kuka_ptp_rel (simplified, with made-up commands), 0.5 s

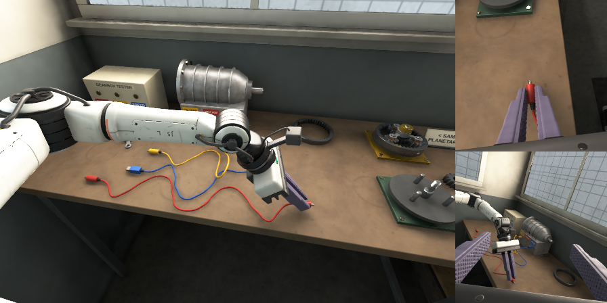R joints 0 50 62 117 -46 90 -34, 316 -335 1205, 50 86 -7, 86 -49 14, 128. L joints 83 31 -93 104 -94 44 -5, 471 -55 883, 16 -63 -76, -97 -24 0, 13. Torso joints 320. Base. Head 18 42. Camera 150 25 1296, 71 23 -67, 30 -95 0

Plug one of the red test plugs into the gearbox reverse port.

R: PTP_REL {A1 0.00, A2 0.01, A3 -0.04, A4 -0.06, A5 -0.02, A6 0.01, A7 -0.04}
L: PTP_REL {A1 3.89, A2 11.38, A3 1.28, A4 10.08, A5 -10.46, A6 3.66, A7 21.87}
L: GRIP(0.0)
